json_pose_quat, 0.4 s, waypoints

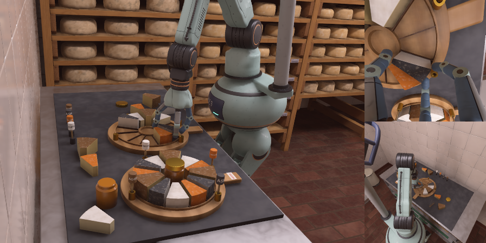R 344 276 863, 2 1 -100, -68 73 -1, 69, tips 0 -79 146, 20 12 146, -21 12 146. Base. Camera 723 1294 1359, -34 -86 -39, -94 33 8
{"arm": {"position": [0.344, 0.276, 0.863], "rotation": [0.011, -0.365, 0.931, 0.000], "gripper": 0.069, "thumb": [0.000, -0.079, 0.146], "index": [0.020, 0.012, 0.146], "middle": [-0.021, 0.012, 0.146]}, "base": [0.000, 0.000, 0.000]}

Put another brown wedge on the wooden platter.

{"arm": {"position": [0.344, 0.275, 0.870], "gripper": 0.074, "thumb": [0.000, -0.082, 0.146], "index": [0.023, 0.014, 0.146], "middle": [-0.023, 0.014, 0.146]}, "base": [-0.001, -0.001, -0.001]}
